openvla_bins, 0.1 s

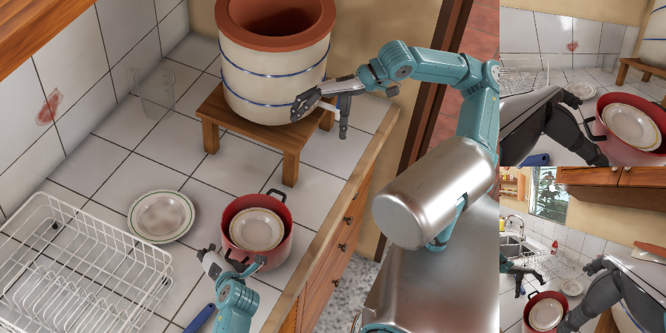R 156 -93 1437, -34 87 36, -94 -34 -6, 96, tips 15 -12 123, 21 106 124, 4 106 125. L -42 218 1491, 35 0 94, 87 37 -32, 96, tips 15 12 123, 21 -106 124, 4 -106 125. Camera 2270, -1 -65 -76

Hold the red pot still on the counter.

117 143 131 141 132 123 255 128 128 128 128 128 128 128 128 128 128 128 129 128 128 128 255 128 128 128 128 128 128 128 128 128
